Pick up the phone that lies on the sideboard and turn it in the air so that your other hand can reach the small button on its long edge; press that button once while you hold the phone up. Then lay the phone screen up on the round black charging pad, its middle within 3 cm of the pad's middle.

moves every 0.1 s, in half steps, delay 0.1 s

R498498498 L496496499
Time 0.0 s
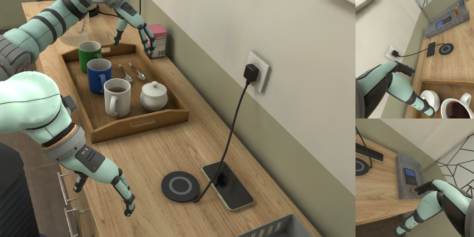C539 R480620341500600500594500467081t513490603i518589604m503590605e402559300 L480610458500600501406500533081t513510603i518411604m503410605e426609516

L498496498
L502500498498498500500
L508504497494498503500
L513506494492496503500e512508496
L519510490490494503500e518516496
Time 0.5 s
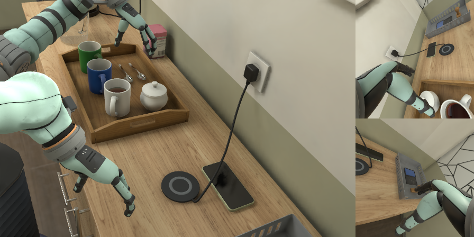C539 R480620341500600500594500467081t513490603i518589604m503590605e402559300 L482611457498600498405499532081t513510603i518411604m503410605e427610516

L526516485487492506500e518516496
L532520482483492508500e525518491
R496496499 L537522477483490506500e531522488
L541526471483490506500e529518488
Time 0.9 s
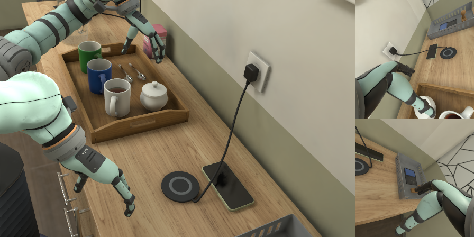C539 R480620341500600500594500467081t513490603i518589604m503590605e402559300 L487614454494599488404497527081t513510603i518411604m503410605e431612515

L544528466481490508500e536518483
Re504502501 L547530460483490508500e542518479
Re504502501 L550532451485490508500e543514474
L549532445485492508500e545512472
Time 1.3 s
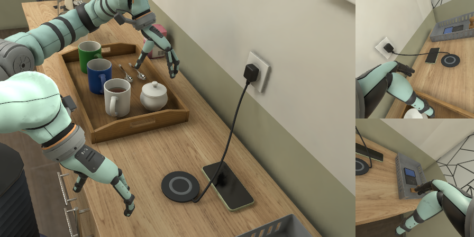C539 R480620341500600500594500467081t513490603i518589604m503590605e402559300 L498621447489596475402494520081t513510603i518411604m503410605e438616511

L547530442487492506500e546506468
L545528440490492503500e548502464
L543524440492492503500e544494464
L539522443496492501500e540490465
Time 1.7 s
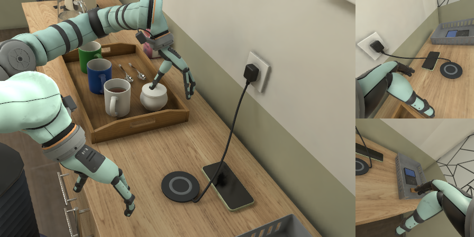C539 R480620341500600500594500467081t513490603i518589604m503590605e402559300 L509629435485593466402489514081t513510603i518411604m503410605e448616505

L536518447500492498500e540488463
L532516452499494496500e534484465
L531512460501494496500e528480468
L526504468503494494500e522476471
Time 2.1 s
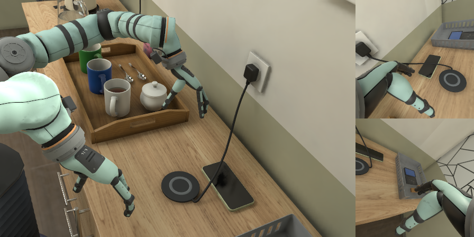C539 R480621341500600500594500467081t513490603i518589604m503590605e402560300 L518634423486592465401488509081t513510603i518411604m503410605e456612497

L521502473503496494500e519476473
L518500480503496494500e515480478
L514500486503496494500e512486482
L511500491503496496500e508490487
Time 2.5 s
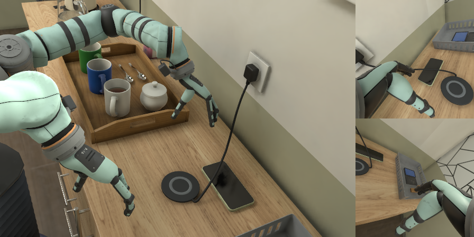C539 R480620341500600500594500467081t513490603i518589604m503590605e402559300 L524636418490594467401492505081t513510603i518411604m503410605e460607492

L505496493e507492489
Le505500493
hold
hold
